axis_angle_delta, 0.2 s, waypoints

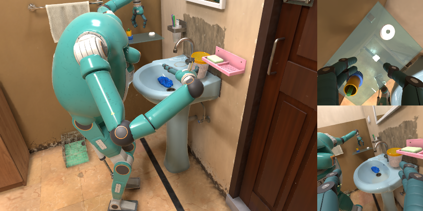R 387 -102 1023, -13 99 -7, 97 11 -21, 126, tips 0 -75 146, 12 74 147, -12 74 147. L 132 783 1018, 4 11 -99, 89 -46 -2, 58, tips 0 38 145, 12 -37 146, -12 -37 146. Base. Camera 310 -1084 1434, -3 85 -53, 100 1 -4

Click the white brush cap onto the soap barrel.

right position: 0.0 0.0 0.0; rotation: 0.27 0.94 -0.19 0.2
left position: 6.7 3.9 -2.0; rotation: 0.66 0.17 -0.73 1.7; gripper: 5.8; thumb: 0.0 0.0 0.0; index: 0.0 0.0 0.0; middle: 0.0 0.0 0.0
base: 0.0 0.0 0.0
